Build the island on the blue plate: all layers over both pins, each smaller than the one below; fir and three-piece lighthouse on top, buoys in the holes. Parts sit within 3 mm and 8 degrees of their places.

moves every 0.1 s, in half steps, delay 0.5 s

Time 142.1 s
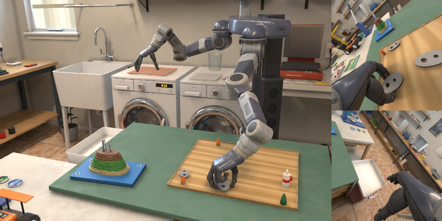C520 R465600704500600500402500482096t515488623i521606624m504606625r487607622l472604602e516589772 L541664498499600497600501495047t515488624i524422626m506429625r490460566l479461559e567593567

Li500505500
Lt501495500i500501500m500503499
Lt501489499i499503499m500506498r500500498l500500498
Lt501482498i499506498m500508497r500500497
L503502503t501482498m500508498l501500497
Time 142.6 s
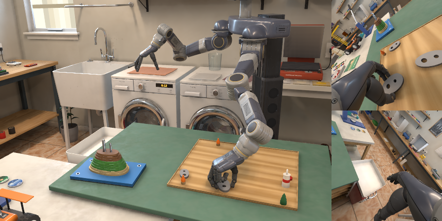C520 R465600704500600500402500482096t515488623i521606624m504606625r487607622l472604602e516589772 L541664498499600497600501495042t515488624i524429625m506432626r490460566l479461559e567593567

L501498504t501482498i499507499m500509498r500500497
L500476503r500500497l501499498
L501444501i499508499l501499498
L501408501r500500497l500500498
L501384504l500500498e460450506
L501372504r499500497l500500498e467440502
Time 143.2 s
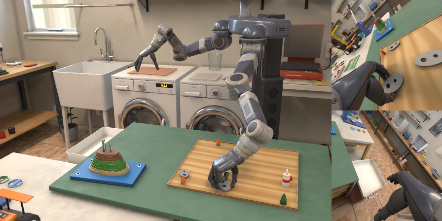C520 R465600704500600500402500481096t515488623i521606624m504606625r487607622l472604602e516589772 L542664498499600497600500495040t515486624i524430625m506433625r490460563l479461557e566593567

L503372503e479440500
L503376500r500499498l500499498e487440501
L503384503
L509412519501502499500
L514448533504502499500r499499499l500499499
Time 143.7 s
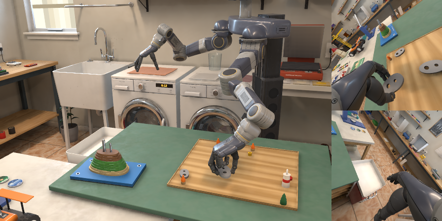C520 R465600704500600500402500482096t515488623i521606624m504606625r487607622l472604602e516589772 L541643498499600497600501495040t515486624i523430626m507433626r491460559l479460554e557582569

L512490535504500499500
L512518529504500499500
L507518517r500498499
hold
L503500503
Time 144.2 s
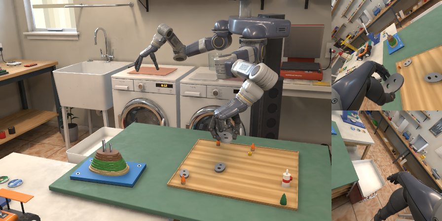C520 R465600704500600500402500482096t515488623i521606624m504606625r487607622l472604602e516589772 L542615499499600497600500495039t515486624i523430626m507433626r491459557l479459551e554571569

hold
B501499499
B506492494
B515481486
B523470478
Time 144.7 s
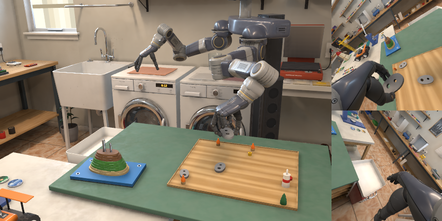C520 R465600704500600500402500482096t515488623i521606624m504606625r487607622l472604602e516589772 L544616505500600500600500495039t515486624i523430626m507433626r490457556l478458551e551573572

B526464474
B525466475
B519475482
B509489491
B507498495
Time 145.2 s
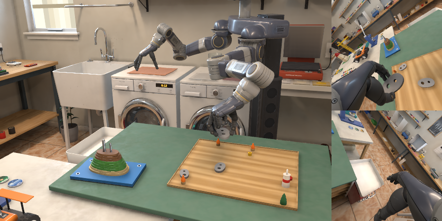C520 R464599709500600501401500483096t515488623i521606624m504606625r487607622l472604602e514589777 L538617508499600501600501493039t515486624i523430626m507433626r490457556l478458551e545573576

B517501490
B530499483
L478500509 B538498478
B541497477
B537497480
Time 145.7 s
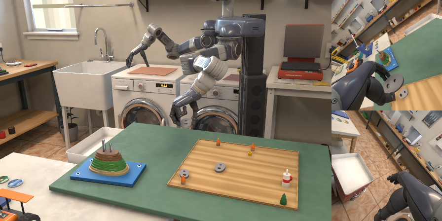C520 R450600736501600499400501491096t515488623i521606624m504606625r487607622l472604602e507589797 L509615530500600499599499485039t515486624i523430626m507433626r490457556l478458551e522573593

B527498485
B513499492
hold
hold
hold
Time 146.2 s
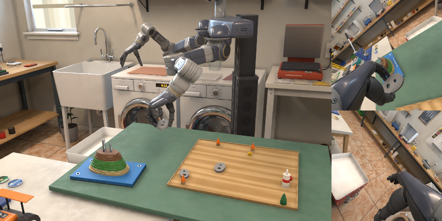C520 R434601744501600500400501498096t515488623i521606624m504606625r487607622l472604602e495589802 L478616534500600500597499478039t515486624i523430626m507433626r490457556l478458551e495573599

hold
hold
hold
hold
hold
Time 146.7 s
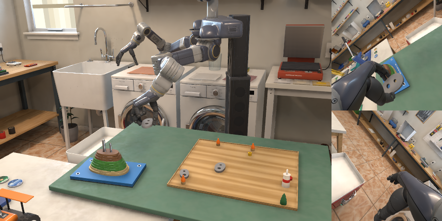C520 R433599746500600500400500500096t515488623i521606624m504606625r487607622l472604602e494589804 L473616535500600500597500476039t515486624i523430626m507433626r490457556l478458551e491573600

hold
hold
R500508503e499508499 L500506503e499508501
R501522501e499522499 L500520503e499522501
R504534502e499534499 L503532503e500536500
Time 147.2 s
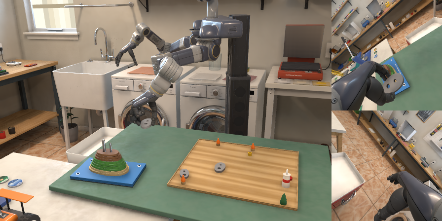C520 R431600746500600500400500500096t515488623i521606624m504606625r487607622l472604602e493589804 L471616536500600500597500476039t515486624i523430626m507433626r490457556l478458551e490573600

R504536502e499538499 L503536503e500540500
R501530501e499532499 L503530500e500532500
R501516501e499518499 L501514501e500516500
Lt502483498m499509497
hold
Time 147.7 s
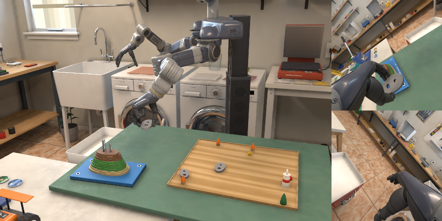C520 R431603746500600500400500500096t515488623i521606624m504606625r487607622l472604602e494593803 L471620536500600500597500476039t515486624i523430626m507433626r490457556l478458551e490577600

hold
hold
L498474507500502500500
L492452515500506500500
L478450536500514500500
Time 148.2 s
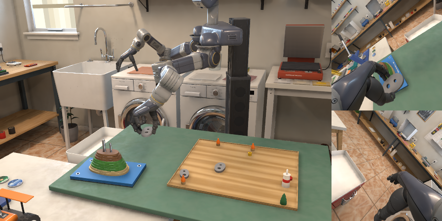C520 R431609746500600500400500500096t515488623i521606624m504606625r487607622l472604602e493598803 L471625536500600500597500476039t515486624i523430626m506433626r490457556l478458551e490581600

L463468557500524500500
L452508572499530501500
L447548576499532501500
L446570578500532500500e468536555
L447576576500534500500
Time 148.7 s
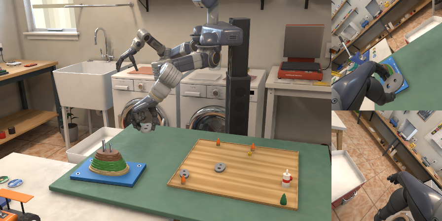C520 R431609746500600500400500500096t515488623i521606624m504606625r487607622l472604602e493598803 L470620537500600500597500474039t516486624i523430626m506434626r490457556l478458551e490579600

L449576578500534500500
L447576579501532501500
L447576579500532503500t500483498i500508498m500508497
L446576578499534501500
L447576576500532500500e497530532
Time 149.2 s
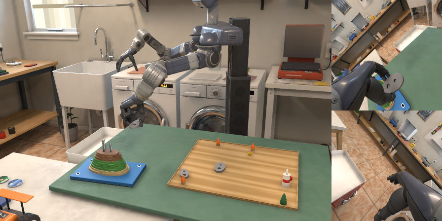C520 R431609746500600500400500500096t515488623i521606624m504606625r487607622l472604602e493598803 L457626555499600499586500449039t516486624i523430626m506434626r490457556l478458551e481584613

L452570569501530501500e500522524
L469556549500520503500
L484544527499510501500
L495530512500504500500
L500520503
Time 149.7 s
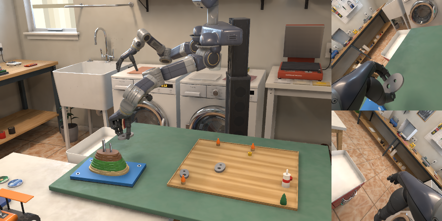C520 R431609746500600500400500500096t515488623i521606624m504606625r487607622l472604602e493598803 L440650579499600499563500422039t515487624i524430625m506434626r490457556l478458551e478597628

L501514499
L503512500
L503508500
hold
hold
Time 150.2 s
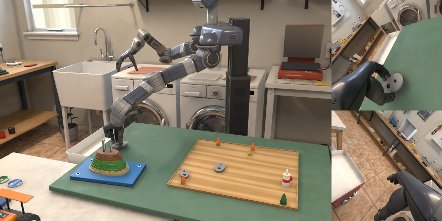C520 R431609746500600500400500500096t515488623i521606624m504606625r487607622l472604602e493598803 L433663588499600500552500414039t515487624i524431625m506434626r490457556l478458551e479602629

Lt501491499i499503499m500504499
Lt501500500i500500501m500501500
Lt500502500i500499500m500499500
L501496501t500503500i500498500m500497500
L501480501t500503500i500496500m500496500
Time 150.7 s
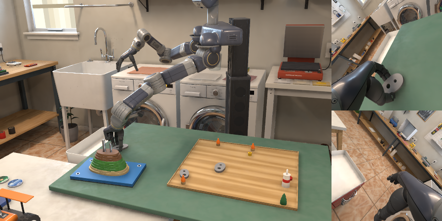C520 R431609746500600500400500500096t515488623i521606624m504606625r487607622l472604602e493598803 L433665588499600500552500415039t515487624i524431625m506434625r490457556l478458551e479602629

L501460501500496500500t500506500i500489500m500488500r500501502l500501501
L504452502500474500500t500503500m500487500r500504504l501503503
L504454502500452500500t500499500r500501505l501502505e483484553
L503468503500440500500t500495500r500501503e484488560
L503484503500436500500r500499505l500500502e489496563
L503494500500434500500l500500503e495500566
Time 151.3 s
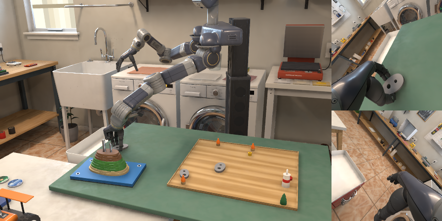C520 R431609746500600500400500500096t515488623i521606624m504606625r487607622l472604602e493598803 L433664588499600500552500415046t515490624i524428626m506431626r490457556l478458551e479602629

L503496500500434500500
L504496502500434500500r500500502l500500503e499496565
L504496502499434499500
L503496500499434499500r500501501
L503496500500434500500r500501501e507490566
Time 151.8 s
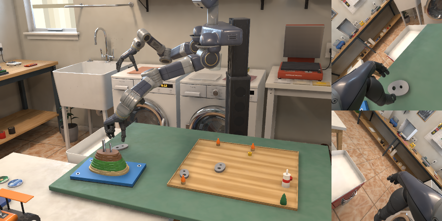C520 R431609746500600500400500500096t515488623i521606624m504606625r487607622l472604602e493598803 L434654588498600499583501445057t515490625i524418626m506418626r490459561l479461555e475599643

L501494501500434500500
L501494501500434500500
L503494500499434499500e514488555
L503496500499434499500
L501496501500434500500
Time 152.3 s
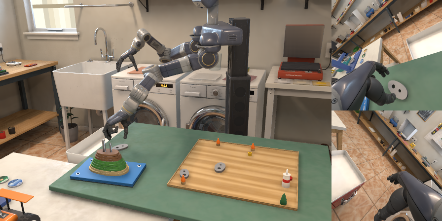C520 R431609746500600500400500500096t515488623i521606624m504606625r487607622l472604602e493598803 L434654588499600498600501506056t515489625i524418626m506418626r490459565l478461559e475598661

L501496501500434500500e509486532
L501496501499434499500
L501496501500434500500
L500494500500434500500
L503496497500434500500
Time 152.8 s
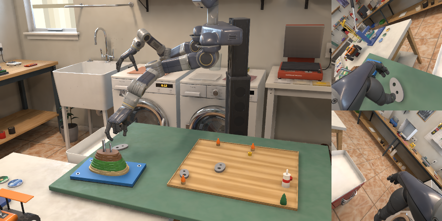C520 R431609746500600500400500500096t515488623i521606624m504606625r487607622l472604602e493598803 L435653588501600499577500564056t515489625i524418626m506418626r490460566l478461559e479595677

L506496498500432500500
L504500499500432500500e488510465
L503508500500432500500
L503518500500436500500
L504532499500450500500
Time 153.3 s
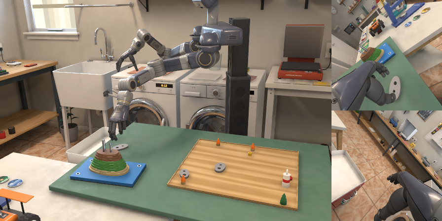C520 R431609746500600500400500500096t515488623i521606624m504606625r487607622l472604602e493598803 L434652589501600499525500597056t515489625i524418626m506418626r490460566l478461559e481595682

L501536499501466501500e490506458
L503524500503484500500e492496475
Le496498490
L501498501500500500500
L503498500
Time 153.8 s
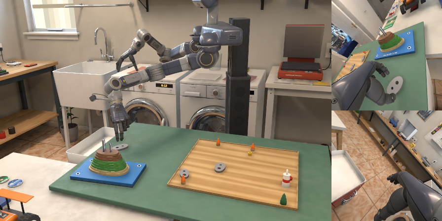C520 R431609746500600500400500500096t515488623i521606624m504606625r487607622l472604602e493598803 L435654589502600499458501591056t515489625i524418626m506418626r490460566l478461559e478599670

hold
L501500499
hold
L504508499501496501500
L510524496501492501500
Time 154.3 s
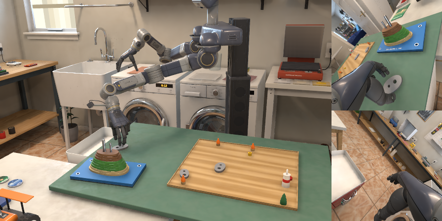C520 R431609746500600500400500500096t515488623i521606624m504606625r487607622l472604602e493598803 L435658589502600500449501586056t515489625i524418626m506418626r490460566l478461559e477599667

L512534495500492500500
L507532496
L504522499
hold
hold
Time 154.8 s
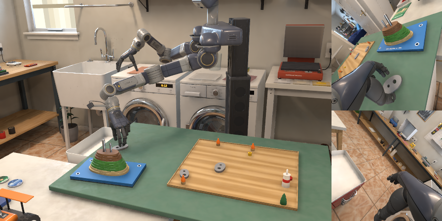C520 R431609746500600500400500500096t515488623i521606624m504606625r487607622l472604602e493598803 L436661589501600501446500584056t515489625i524418626m506418626r490460566l478461559e477601666

Li499500500
hold
Lt500495500i500505500m500505500
hold
Lm500505500
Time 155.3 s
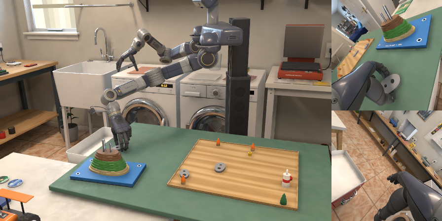C520 R431609746500600500400500500096t515488623i521606624m504606625r487607622l472604602e493598803 L436665588501600500445501583056t515489624i524418626m506418625r490460566l478461559e478603665

Lt500495500i500505500m500505500
R501498499 Li500505500m500505500
Li500506500m500505500
Lt500495500i500506500m500505500
Lt500495500i499506500m500502500
Lt500499500i499507500m500500499
Li499507500
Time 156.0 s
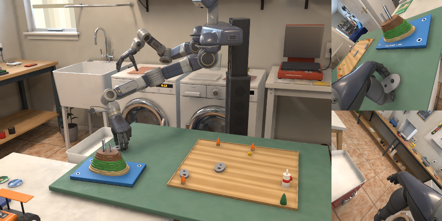C520 R431609746500600500400500500096t515488623i521606624m504606625r487607622l472604602e493598803 L436665588501600500445501583049t515487625i524422626m506424626r490460566l478461559e478603665

Li500507500
Lt500496499i500504499m500501500
Lt501490499i499505499m500504500r500500499l501500499
L500506503503500500500t501485498i499507498m500506499r500500497l501500497
L500492503i499509498m500506498
L500466500t501486498i499510498m500507498r500500497e494478505
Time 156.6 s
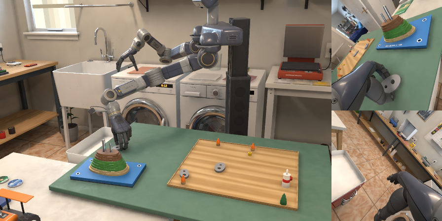C520 R431609746500600500400500500096t515488623i521606624m504606625r487607622l472604602e493598803 L437665588501600500445501583045t515486625i524427626m506427625r490460566l478461559e478603665

L501436480501508501500r500500497l501500498e490466504
L501420453501522501500l501499498e486466491
L500418425500532500500t501485498r500500497l500499498e486466475
L498420408500540500500r500500497l500500498e482458462
L496422399500544500500e483454451
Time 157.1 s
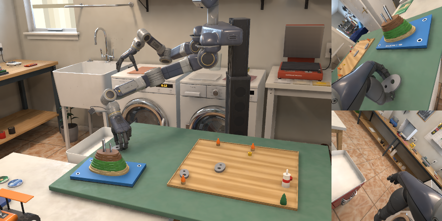C520 R431609746500600500400500500096t515488623i521606624m504606625r487607622l472604602e493598803 L436665588502600500444501583042t515484624i524428626m506428625r490460564l479461557e478603665

L498422398499544501500r500499497l500499498e485452441
L499424397499546501500e489448430
L499426397499546501500e495442422
L498438398499546501500
L498456398499546501500r499499499l500499499
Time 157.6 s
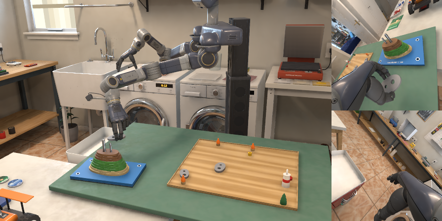C520 R431609746500600500400500500096t515488623i521606624m504606625r487607622l472604602e493598803 L436643570502600501469500595041t515485624i524429626m506428625r490460559l479460553e473590658

L498484416499538501500
L498512446500524503500
L499522474500512503500r500498499
hold
L503502503499502501500
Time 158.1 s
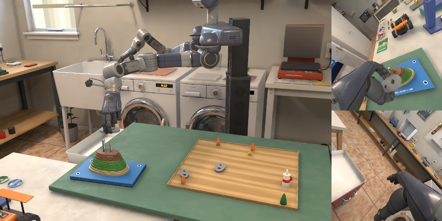C520 R431609746500600500400500500096t515488623i521606624m504606625r487607622l472604602e493598803 L434624542502600500511500599041t515485624i524429626m506428625r490459557l479459552e473576635

L501500504
hold
hold
L501504499500504500500
L500508500
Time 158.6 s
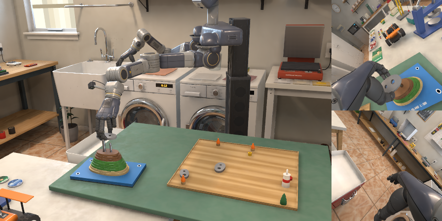C520 R431609746500600500400500500096t515488623i521606624m504606625r487607622l472604602e493598803 L434626531501600499527500596041t515485624i524429626m506428625r490457556l478458551e475576627

L501510501500502500500
L501510501
L501512501e500500497
L503510503e500502497
Le500506500
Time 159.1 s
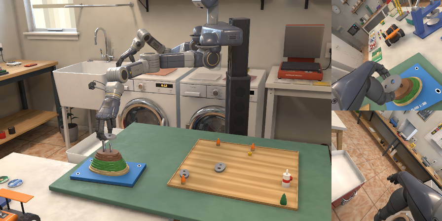C520 R431609746500600500400500500096t515488623i521606624m504606625r487607622l472604602e493598803 L434627531501600499529501596041t515485624i524429626m506428625r490457556l478458551e475576627

hold
hold
hold
L503512500
L503528500
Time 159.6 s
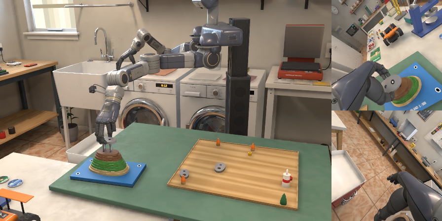C520 R431608746500600500400500500096t515488623i521606624m504606625r487607622l472604602e494598803 L433630531501600499530500595041t514485624i524429626m506428625r490457556l478458551e475577627

L503540500
L501540501500500500500t503485498m500507498
L503532503
L503518503
L503508503
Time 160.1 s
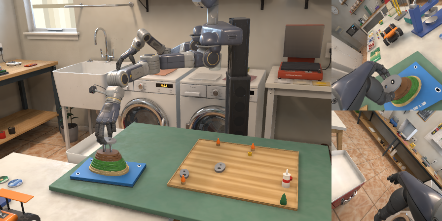C520 R431609746500600500400500500096t515488623i521606624m504606625r487607622l472604602e494598803 L434631531501600499530501595041t514485624i524429626m506428625r490457556l478458551e475578627

hold
hold
Lt500492499i499504499m500503499
Lt499500500i500501500m500501500
Lt500502500i500498500m500498500
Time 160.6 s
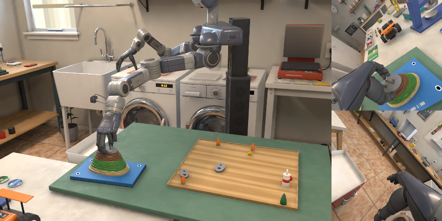C520 R431609746500600500400500500096t515488623i521606624m504606625r487607622l472604602e494598803 L434641531501600499530500595041t516485624i524429626m506429625r490457556l478458551e475584626

L503494500t500503500i500497500m500497500e500492497
L506476500500498500500t501503500i500496500m500496500e499482501
L514456501500496500500t500503500i500492500m500494500r500501502l500501501
L541452504500486500500t499500500i500494500r500504504l501503503
L569460503500474500500t499498500r500501505l500501504
L595486501500464500500t500497500r500501503l500501503e492498531
